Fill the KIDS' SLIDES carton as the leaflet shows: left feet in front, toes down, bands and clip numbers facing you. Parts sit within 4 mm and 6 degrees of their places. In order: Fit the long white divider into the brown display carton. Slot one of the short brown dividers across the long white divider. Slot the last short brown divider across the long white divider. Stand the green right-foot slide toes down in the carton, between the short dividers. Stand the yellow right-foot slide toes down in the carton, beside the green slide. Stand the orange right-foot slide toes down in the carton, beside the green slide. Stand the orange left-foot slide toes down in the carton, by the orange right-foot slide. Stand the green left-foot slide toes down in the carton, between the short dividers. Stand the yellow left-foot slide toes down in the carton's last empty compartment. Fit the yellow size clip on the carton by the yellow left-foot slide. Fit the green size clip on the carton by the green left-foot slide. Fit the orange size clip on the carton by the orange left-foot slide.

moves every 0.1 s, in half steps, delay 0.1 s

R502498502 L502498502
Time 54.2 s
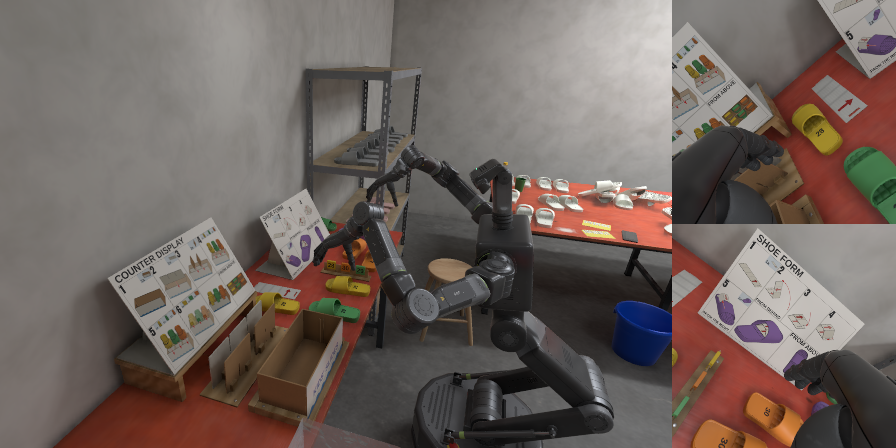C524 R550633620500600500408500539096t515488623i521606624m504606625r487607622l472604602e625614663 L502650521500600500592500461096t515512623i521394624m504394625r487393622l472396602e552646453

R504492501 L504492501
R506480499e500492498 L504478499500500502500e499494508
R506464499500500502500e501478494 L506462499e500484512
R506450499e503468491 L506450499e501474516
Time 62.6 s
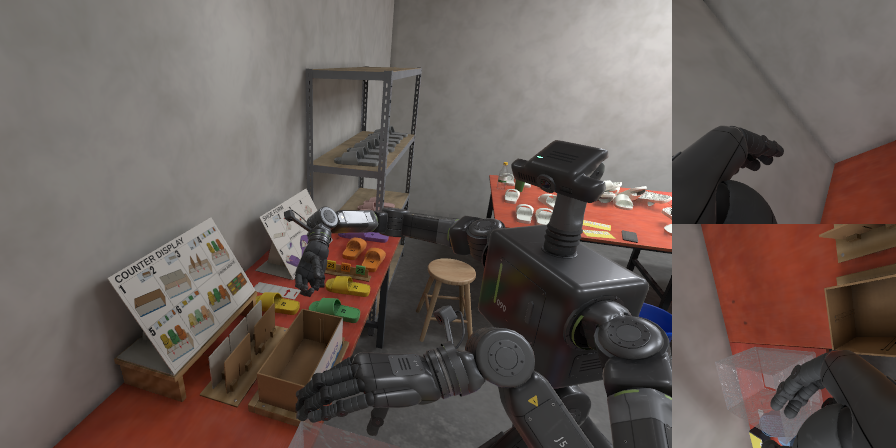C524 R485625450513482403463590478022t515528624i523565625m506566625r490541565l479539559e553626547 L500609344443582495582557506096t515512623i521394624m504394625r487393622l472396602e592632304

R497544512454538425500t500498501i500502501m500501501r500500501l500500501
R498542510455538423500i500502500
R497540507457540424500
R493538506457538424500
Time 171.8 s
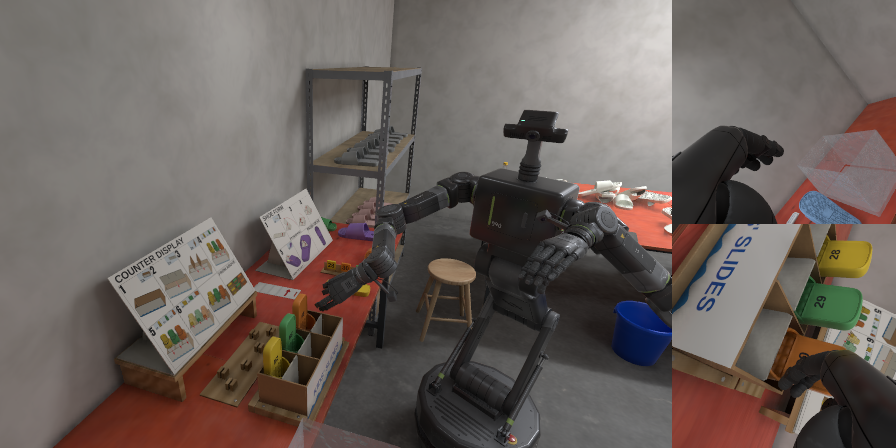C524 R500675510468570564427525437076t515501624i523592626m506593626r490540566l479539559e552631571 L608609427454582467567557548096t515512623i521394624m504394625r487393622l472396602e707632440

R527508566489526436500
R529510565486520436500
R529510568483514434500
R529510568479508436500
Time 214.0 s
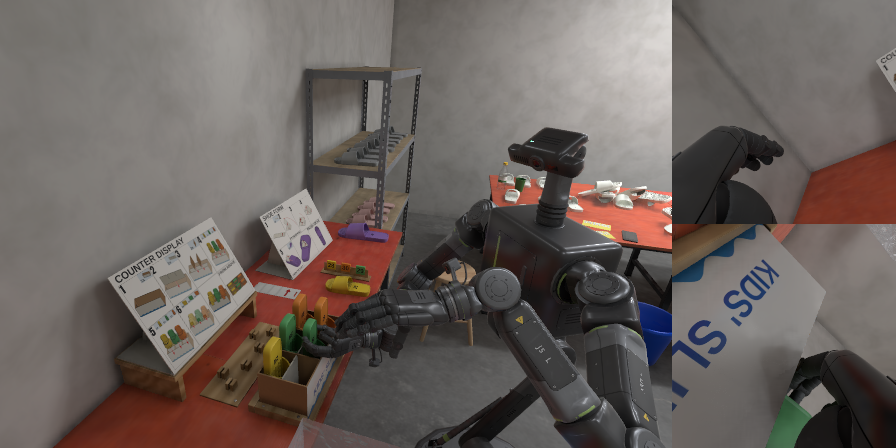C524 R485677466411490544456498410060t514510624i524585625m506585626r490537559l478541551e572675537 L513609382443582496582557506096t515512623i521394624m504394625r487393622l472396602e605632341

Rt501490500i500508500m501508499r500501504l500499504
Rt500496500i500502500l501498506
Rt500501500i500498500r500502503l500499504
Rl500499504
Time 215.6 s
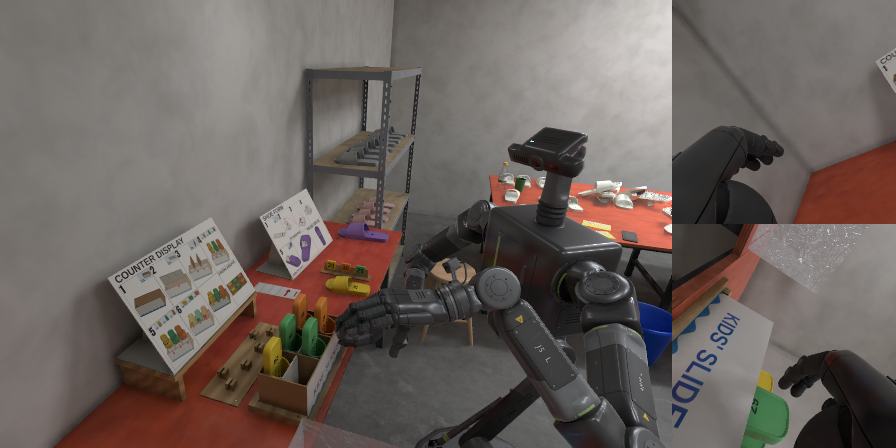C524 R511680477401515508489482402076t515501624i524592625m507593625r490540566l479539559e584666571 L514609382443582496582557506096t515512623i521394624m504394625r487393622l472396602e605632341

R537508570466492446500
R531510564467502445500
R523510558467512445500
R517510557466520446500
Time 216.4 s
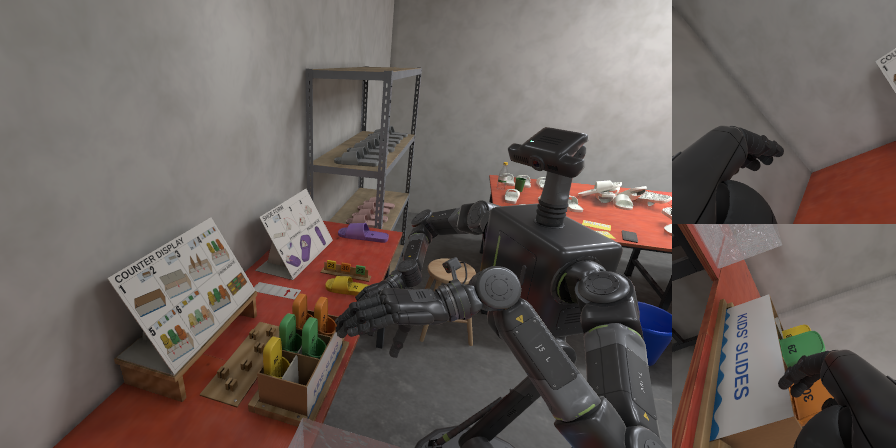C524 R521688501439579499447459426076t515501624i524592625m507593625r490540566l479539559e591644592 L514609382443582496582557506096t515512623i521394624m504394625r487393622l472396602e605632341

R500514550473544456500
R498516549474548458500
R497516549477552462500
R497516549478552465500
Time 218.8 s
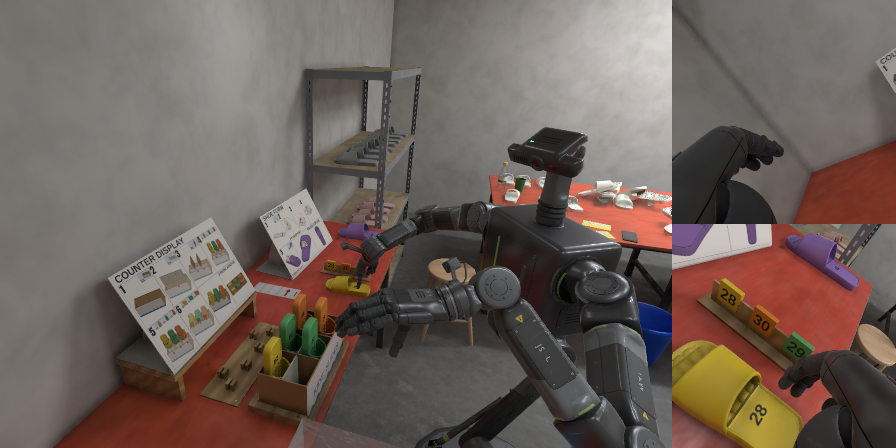C524 R527698577481598502522502598076t515501624i524592625m507593625r490540566l479539559e594640594 L514609382443582496582557506096t515512623i521394624m504394625r487393622l472396602e605632341

R506496518506518502500
hold
hold
hold
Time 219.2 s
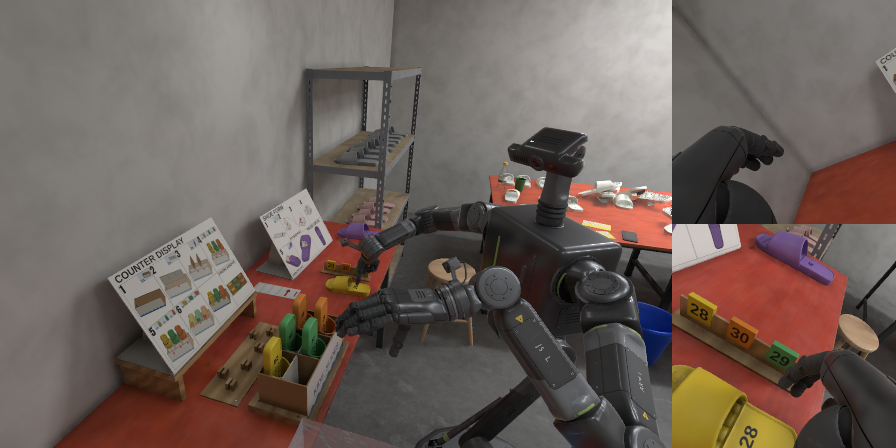C524 R528697579480598506529500596076t515501624i524592625m507593625r490540566l479539559e594641594 L514609382443582496582557506096t515512623i521394624m504394625r487393622l472396602e605632341

hold
hold
R500498496
hold
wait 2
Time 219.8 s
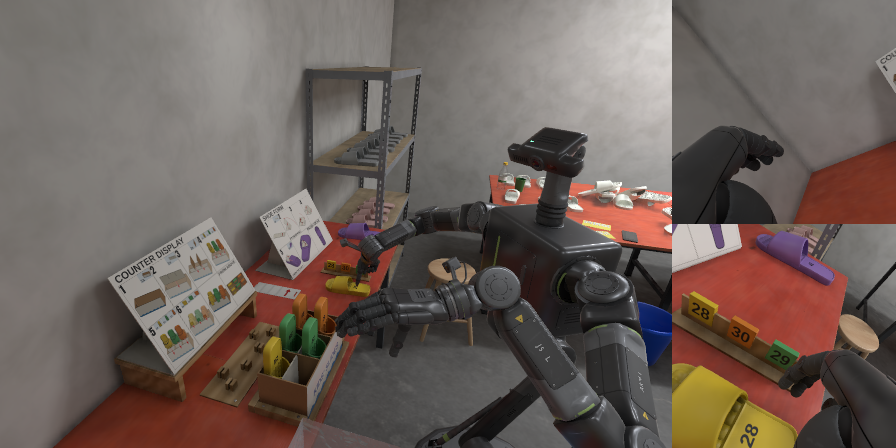C524 R527697579480598506529500596076t515501624i524592625m507593625r490540566l479539559e594641594 L514609382443582496582557506096t515512623i521394624m504394625r487393622l472396602e605632341

R501516498
R501534498
R502548496
R501550498
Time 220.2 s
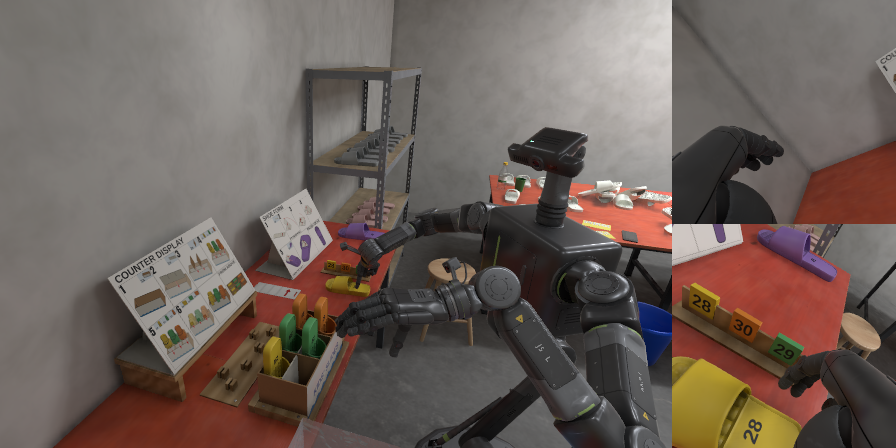C524 R527703579481598506529500596076t515501624i524592625m507593625r490540566l479539559e594645592 L514609382443582496582557506096t515512623i521394624m504394625r487393622l472396602e605632341

R501544498
R501530498
R503516499
hold
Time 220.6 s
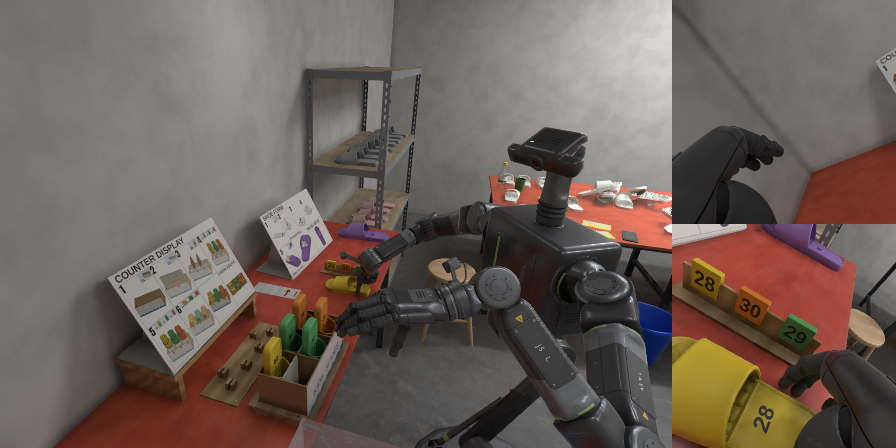C524 R528711578481598506529500596076t515501624i524592625m507593625r490540566l479539559e594648591 L514609382443582496582557506096t515512623i521394624m504394625r487393622l472396602e605632341

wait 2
Rt500506500i500495500m500495500
hold
Rt500506500i500495500m500495500
Rt500505500i500495500m500495500
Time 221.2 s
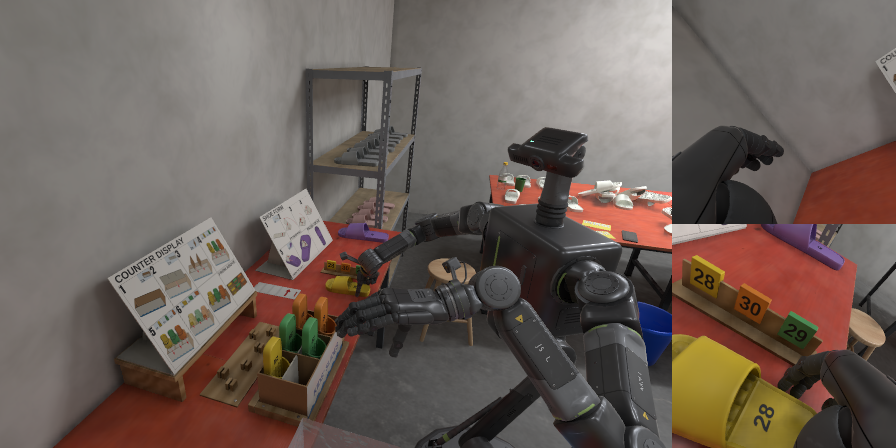C524 R528711578480598506529500596067t515506624i524588625m506589625r490540566l479539559e595648591 L514609382443582496582557506096t515512623i521394624m504394625r487393622l472396602e605632341

Rt500505500i500495500m500495500
Rt500501500i500499500m500495500
Rt500502500i500499500m500500501
Rt500513500i500494500m500496500r500500499l500500499
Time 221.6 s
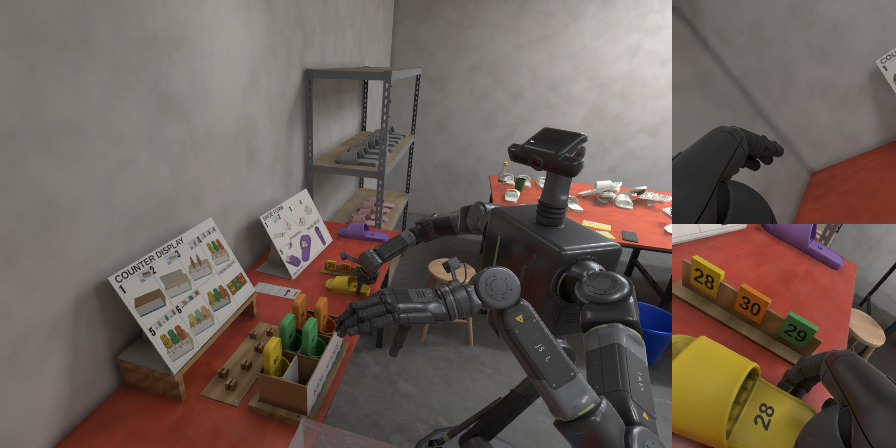C524 R528711578480598506529500596063t515507624i524586625m506585625r490540566l479539559e595648591 L514609382443582496582557506096t515512623i521394624m504394625r487393622l472396602e605632341

Rt501525498i499489500m500491499r500500497l501500497
Rt502531495i499485499m499486497
R500492500500498500500i499485499r500500497
R500480500t502529494i499483498m499484496r500500497l501500498
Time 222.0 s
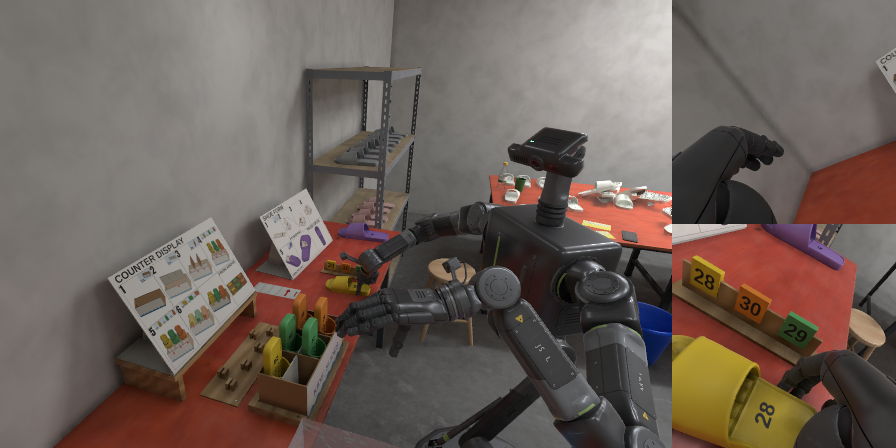C524 R528710578480598506529500596055t515513624i524584625m506583625r491540563l479539557e595648591 L514609382443582496582557506096t515512623i521394624m504394625r487393622l472396602e605632341

R498466495499496502500i499483498l500500498
R491452485499492502500t502526495r500500497l500500498
R484442471497484501500m500487498r500500497l500500498
R476436455497472503500e485478504
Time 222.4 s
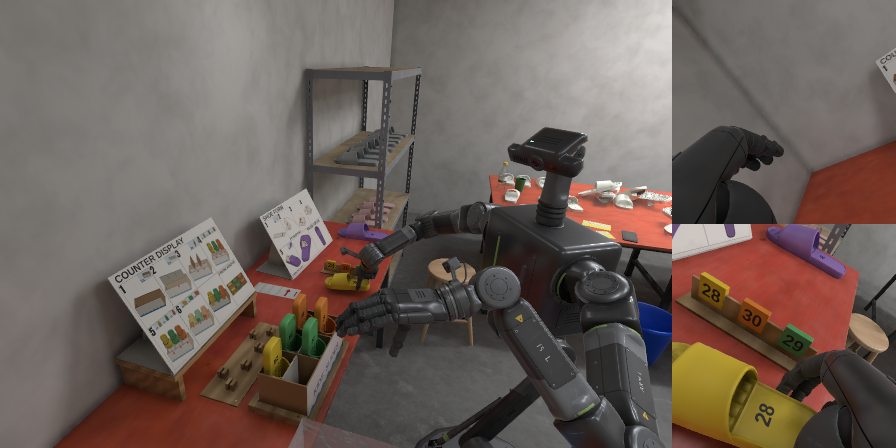C524 R526702575479598504523501597048t515516624i524580625m506579624r491540559l479539554e594645592 L514608382443582496582557506096t515512623i521394624m504394625r487393622l472396602e605632341

R467432440498462506500m500489498r499501498l500501498
R464432428497456507500
R460432420496452509500t502528493i499483497m500485497
R459432417498448510500r500501499l500501499
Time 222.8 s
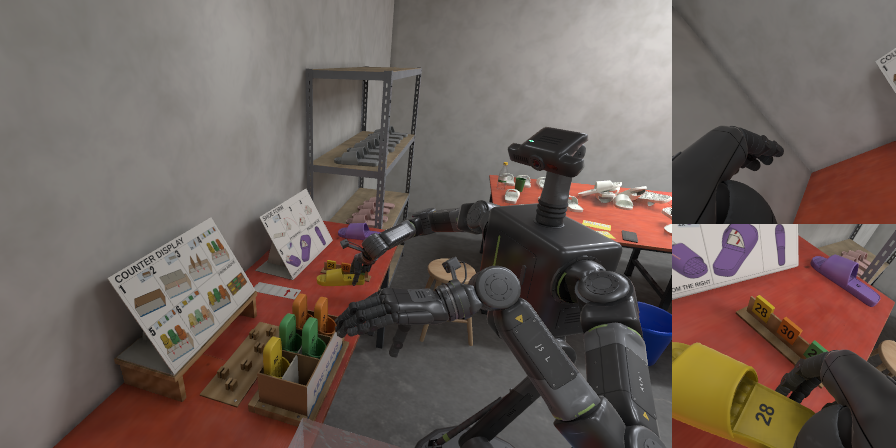C524 R518688561475597495493504600045t515518624i524578625m506578624r490540558l479540552e589642592 L514609382443582496582557506096t515512623i521394624m504394625r487393622l472396602e605632341

R459432417502446512500
R464434417503448514500
R465434415504446515500t502528493r500501499l500501499
R465434413506446516500
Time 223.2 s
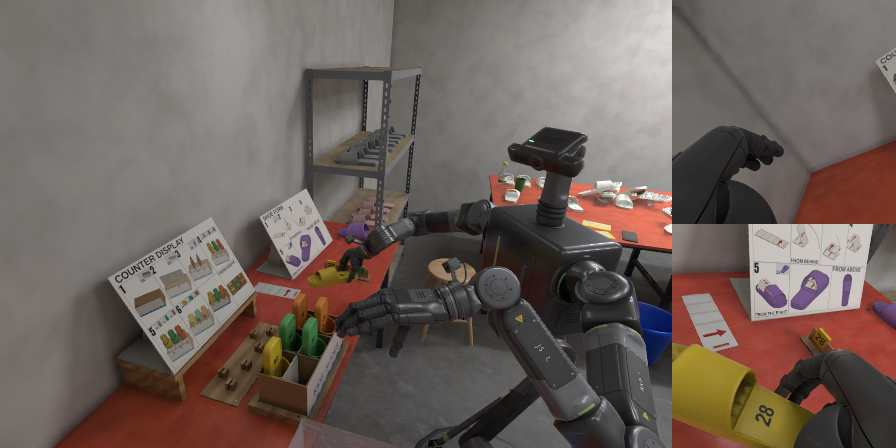C524 R510674544470595486456499590043t515518624i524576625m507576625r490541557l478541552e583643589 L513609382443582496582557506096t515512623i521394624m504394625r487393622l472396602e605632341

R466436411511444515500e463498480
R467440410515444515500r500502499e459496478
R468444408520442515500
R469450406523442517500
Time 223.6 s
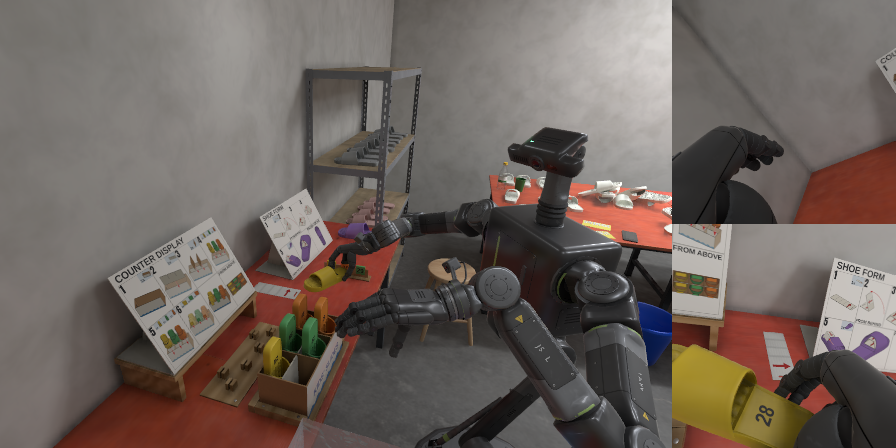C524 R503662525467593484425485564042t515519624i524576625m507576625r490543556l478542551e575643583 L513609382443582496582557506096t515512623i521394624m504394625r487393622l472396602e605632341

R469456406528442516500
R470462407533444514500
R474468408535448515500
R476472409539448517500
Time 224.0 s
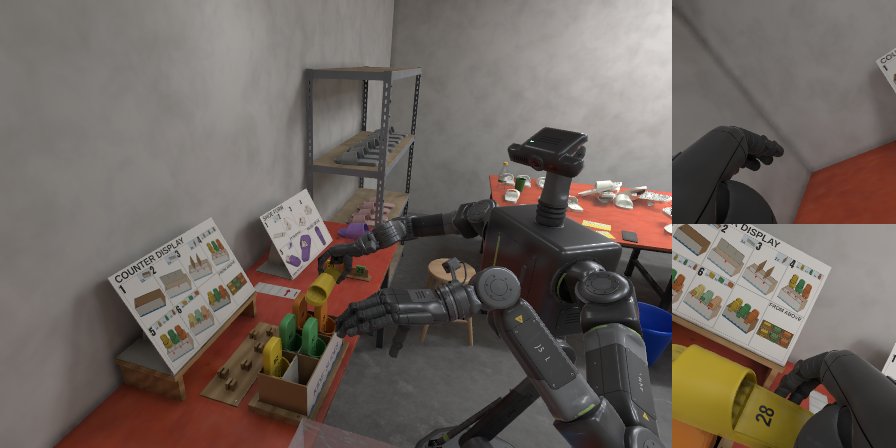C524 R496654506463592491409466525042t515519624i524576625m507576625r490543555l478542551e565643574 L513609382443582496582557506096t515512623i521394624m504394625r487393622l472396602e605632341

R475476411543450516500e452486453
R477478412545452517500e451482451
R479482413547456518500e453482447
R480486415549460519500e456482444
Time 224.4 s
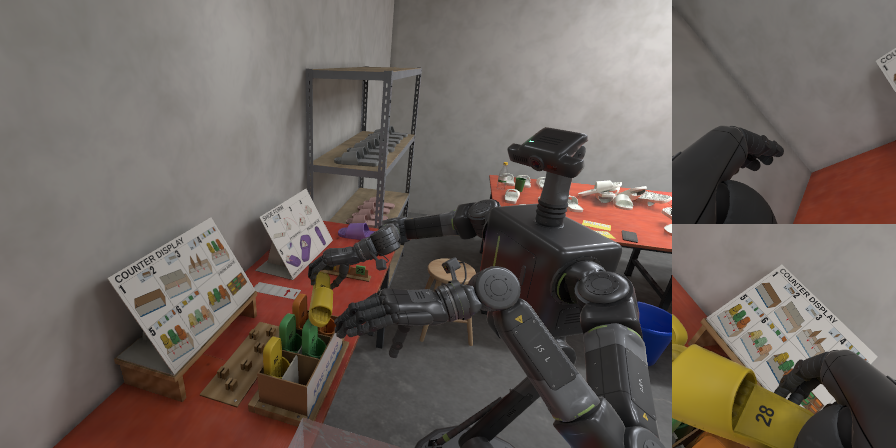C524 R490650488453588506413455480042t515519624i524576625m507576625r490543555l478542551e555640564 L513609382443582496582557506096t515512623i521394624m504394625r487393622l472396602e604632341

R481486418550462521500e461478444
R483488419551462522500
R485490419551464522500
R484492421551466524500
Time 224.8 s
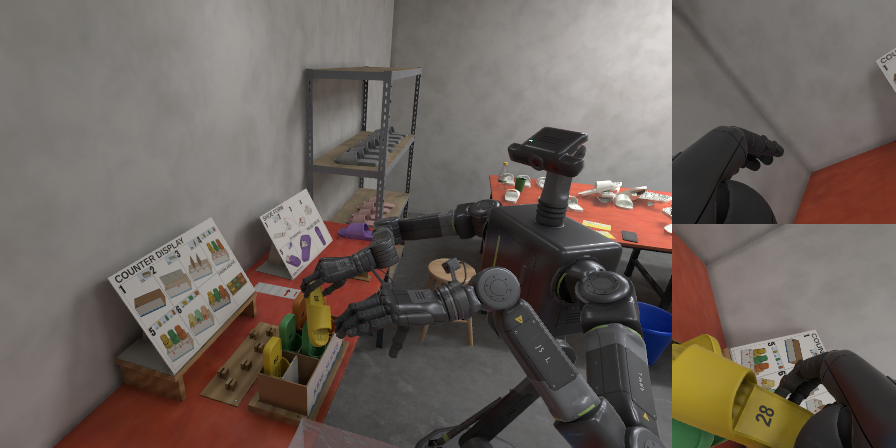C524 R485648471437574522430458442042t515519624i524576625m507576625r490543555l478542551e547635551 L513609382443582496582557506096t515512623i521394624m504394625r487393622l472396602e605632341

R485492424553468525500
R486494426554470525500e472468442
R487494429554472527500e475466441
R486496431555474528500t504527493
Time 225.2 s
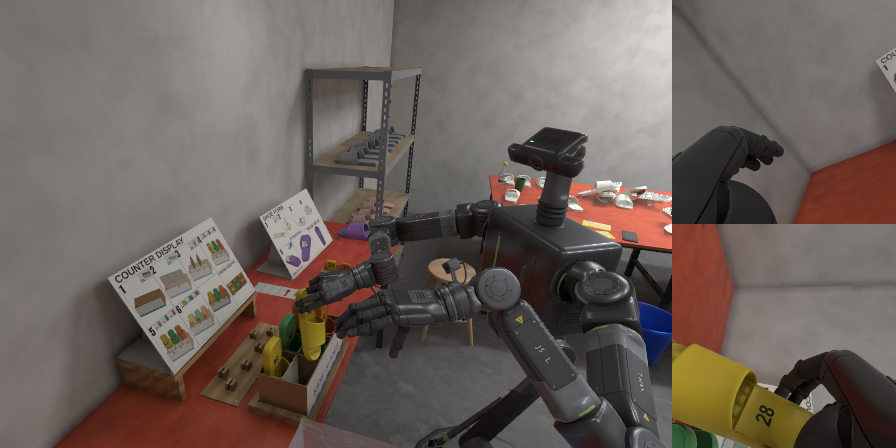C524 R481646455420550531452475416042t515519624i524576625m507576625r490543555l478542551e541629539 L513609382443582496582557506096t515512623i521394624m504394625r487393622l472396602e605632341

R487498438550476526500
R490500448544480523500
R493502465533486519500
R497504477522490514500
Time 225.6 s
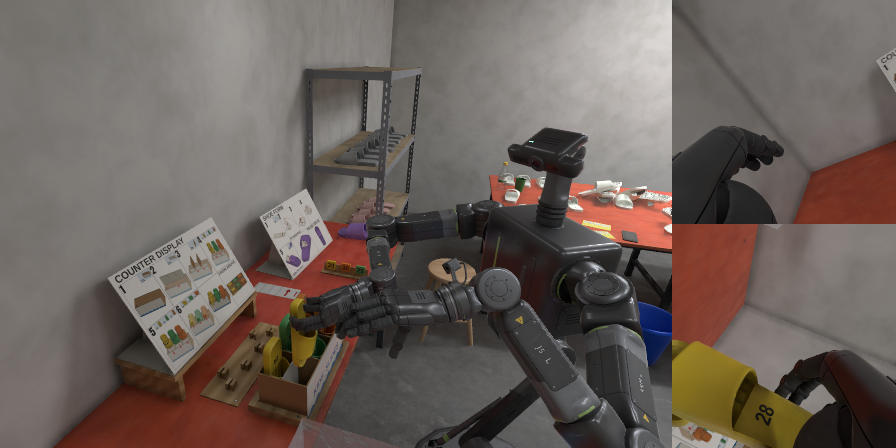C524 R478645444409525532467498406042t516519624i524576625m507576625r490543555l478542551e539626529 L513609381443582496582557506096t515512623i521394624m504394625r487393622l472396602e605632341

R498502490510494507500
R502500496
hold
hold
R501498503500500500500
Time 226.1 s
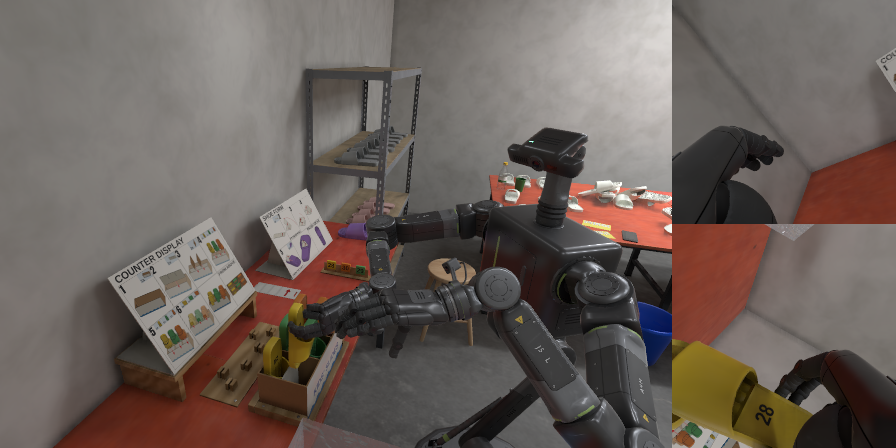C524 R478646442407521530469501405042t516519624i524576625m507576625r490543555l478542551e538625528 L513609382443582496582557506096t515512623i521394624m504394625r487393622l472396602e605632341

Rt501528493r499497501
hold
Rr500497501
Rr500497502
Rt502527493
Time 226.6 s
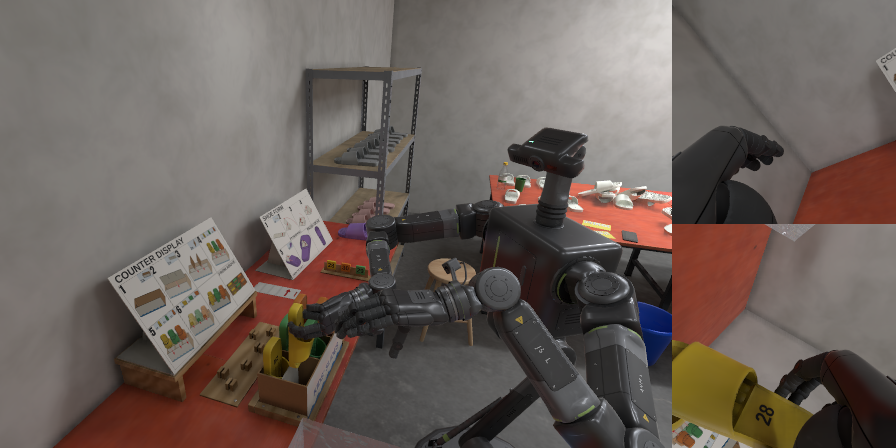C524 R478646442407521530469502405042t516519624i524576625m507576625r490538558l478542551e538625528 L513609382443582496582557506096t515512623i521394624m504394625r487393622l472396602e605632341

Rr500498502
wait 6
R502496505
R504496506
hold
hold
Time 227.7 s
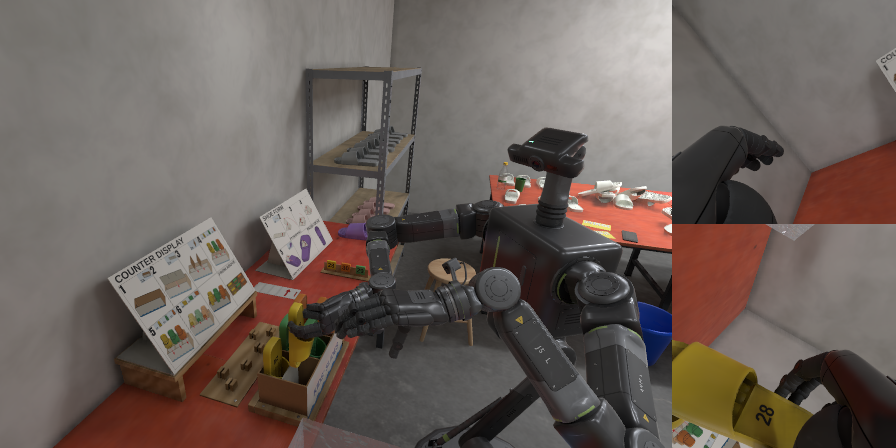C524 R478646443407521530469502405042t516519624i524576625m507576625r490538559l478542551e538625528 L513609382443582496582557506096t515512623i521394624m504394625r487393622l472396602e605632341

hold
R501508503497502501500
R501520503
R500536504497504501500e504520491
R500548504497504503500e506526492
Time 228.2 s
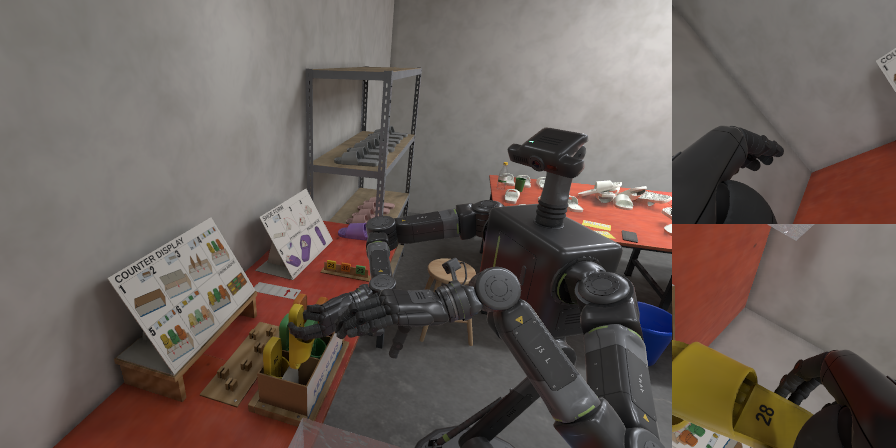C524 R478649443407521531468500405042t516519624i524576625m507576625r490538559l478542551e539628528 L513609382443582496582557506096t515512623i521394624m504394625r487393622l472396602e605632341

R501562503e508534491
R501570503e510540491
R503572503e512540492
R503572503e512538492
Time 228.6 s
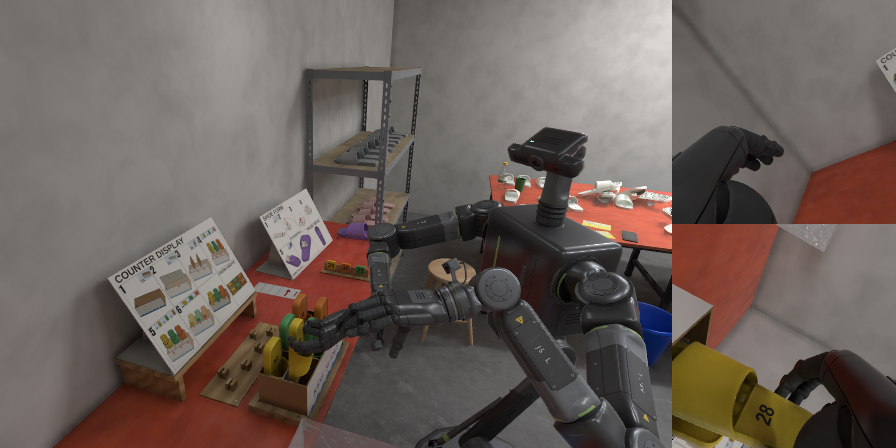C524 R477662443408521533466499406042t516519624i524576625m507576625r490538559l478542551e541636526 L513609382443582496582557506096t515512623i521394624m504394625r487393622l472396602e605632341

R501564503e511534490
R501556503e511530490
R499538502e508520492
R501524503
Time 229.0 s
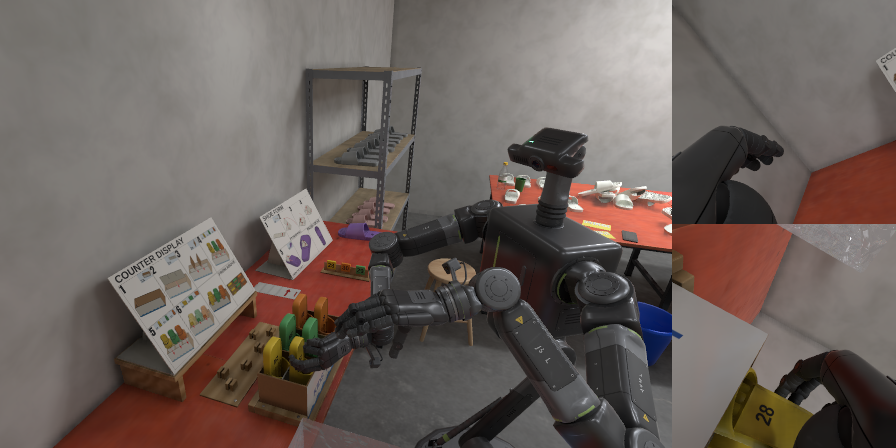C524 R477675443408521533466499406042t516519624i524576625m507576625r490538559l478542551e543641524 L513609382443582496582557506096t515512623i521394624m504394625r487393622l472396602e605632341

R501514503
R501508503
hold
hold
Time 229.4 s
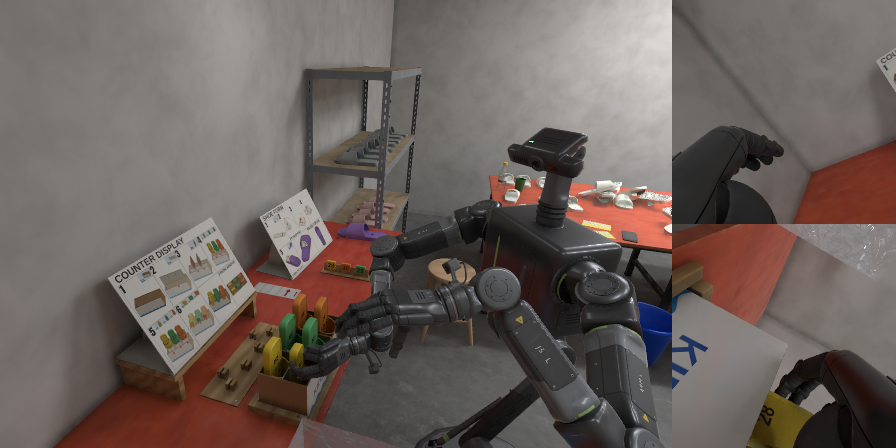C524 R477678443408521532467499406042t515519624i524576625m507576625r490538559l478542551e544643524 L513609382443582496582557506096t515512623i521394624m504394625r487393622l472396602e605632341

Rt502521496i499489498m500491498
Rt500507499i500496499m500497499
Rt500499500i500501500m500501500
Rt500499500
Rt500499500i500502500m500502500
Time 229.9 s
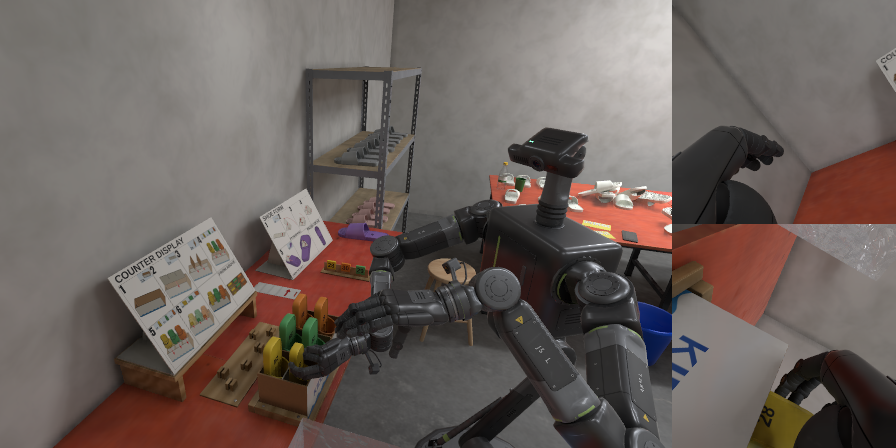C524 R477678443408521532467499406048t515515624i524578625m506578625r490538559l478542551e544643524 L513609382443582496582557506096t515512623i521394624m504394625r487393622l472396602e605632341

Rt500499500i500502500m500502500
Rt501495500i500505500m500505500r500500501l500499501
Rt501489499i500512500m500512500r500500502
Rt501485499i500515500m500515500r500501505l501498505
Rt500490500i500509500m500509500r500501504l501499503
